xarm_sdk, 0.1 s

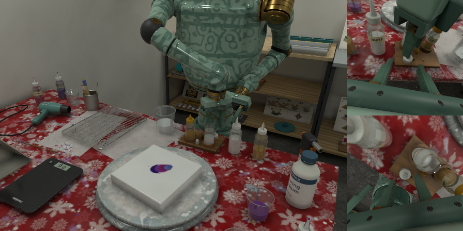R 328 109 73, 0 1 -100, 75 -66 0, 40. L 266 134 74, 84 -17 -51, -19 -98 0, 54. Base. Camera 1235 415 623, -78 -42 -47, -47 88 -2
right.set_servo_cartesian([328.5, 109.4, 73.3, -179.8, -0.5, 48.8])
right.set_gripper_position(311)
left.set_servo_cartesian([265.9, 133.6, 74.3, -179.9, -59.3, -11.2])
left.set_gripper_position(416)
base.move(0.0, 0.0, 0.0)

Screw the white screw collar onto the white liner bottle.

right.set_servo_cartesian([328.0, 109.4, 68.7, -179.8, -0.6, 48.7])
left.set_servo_cartesian([265.9, 133.5, 74.4, -179.9, -59.3, -11.2])
